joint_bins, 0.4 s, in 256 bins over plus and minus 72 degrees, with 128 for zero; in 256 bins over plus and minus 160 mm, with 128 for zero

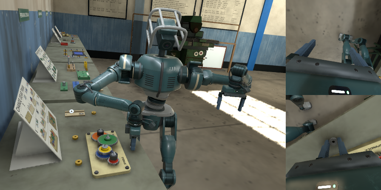R joints 69 39 -83 111 -107 90 -23, 407 -132 14, 1 0 -100, 100 6 1, 27. L joints 148 95 -122 132 -75 112 -139, 272 373 208, -1 0 -100, 0 -100 0, 110. Torso joints 399. Base. Camera 1277 -156 607, -94 5 -34, 2 99 10

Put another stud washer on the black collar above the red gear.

139 120 135 122 139 139 129 36 128 128 128 128 128 128 128 255 128 128 128 128
